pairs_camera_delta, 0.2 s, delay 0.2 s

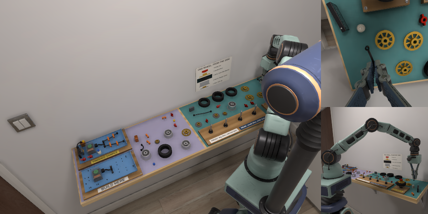R 631 -160 1411, 6 65 76, -87 41 -28, 4. Base. Camera 1005, -11 -71 -70

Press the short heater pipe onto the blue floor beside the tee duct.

position x=-79 y=+9 z=-54 rotation rx=-0.9 ry=-4.2 rz=-3.9 grip=-4 | base forward=+0 left=+0 turn_left=+0.0
